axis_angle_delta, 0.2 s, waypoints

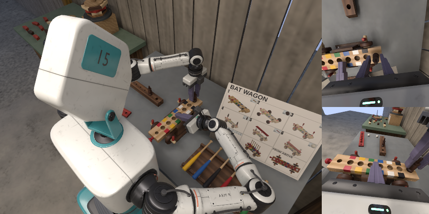R 448 63 121, 2 87 -49, 100 -2 0, 0. L 591 76 140, 0 0 -100, 100 -1 0, 36. Base. Camera -34 -402 987, 41 50 -76, 71 -70 -9

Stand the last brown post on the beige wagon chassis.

right position: 0.1 0.0 -0.8; rotation: -0.99 0.11 -0.02 0.9; gripper: 0.0
left position: 0.0 0.1 2.0; rotation: -0.37 0.92 0.14 0.1
base: 0.0 0.0 0.0
